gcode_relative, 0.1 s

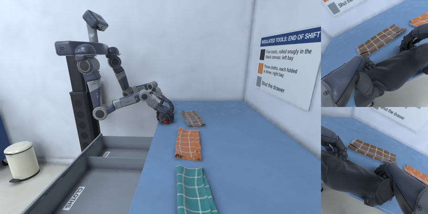R 522 -79 839, 6 26 -96, 100 0 6, 82, tips 15 -2 124, 21 95 125, 4 95 125, -13 96 122, -28 95 107. L 518 62 842, -2 -26 -97, -100 0 2, 69, tips 16 -4 125, 21 -87 125, 4 -88 125, -13 -88 122, -27 -85 109. Base. Camera 631 -1213 1282, -12 95 -30, 99 11 -4

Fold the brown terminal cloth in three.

T1 G91 G1 X0.0 Y0.0 Z0.0 A0.0 B0.0 C0.0 S82.2
T2 G91 G1 X1.3 Y-0.1 Z-0.1 A0.0 B0.0 C0.0 S53.9
